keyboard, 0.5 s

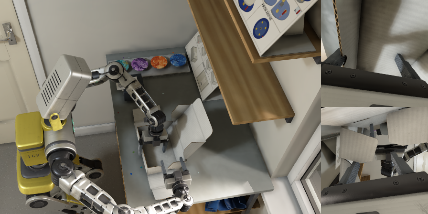R 114 1547 893, -24 7 97, -97 0 -24, 77. L 25 1609 985, -9 97 -21, 96 14 24, 108. Base. Camera 2433, 3 79 61, 100 -4 0

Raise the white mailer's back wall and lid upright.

R> a28 f12 s7 j2 x1 L> z2
